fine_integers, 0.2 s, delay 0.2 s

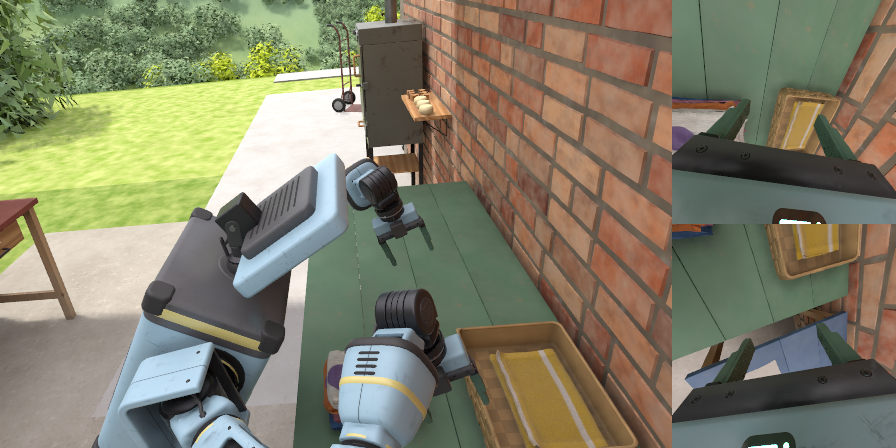R 491 -248 1068, 37 0 -93, 93 -1 37, 88. L 491 247 1072, 36 1 -93, 93 1 36, 90. Base. Camera 348 -842 1717, -3 89 -45, 100 -1 -9
49148,-24802,106831,20307,20035,3815,8755,49149,24703,107176,20106,20331,3837,9013,0,0,0

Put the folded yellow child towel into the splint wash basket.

46744,-25738,107127,20186,19915,4007,9055,46757,25599,107495,20053,20245,4094,9013,4,-14,1
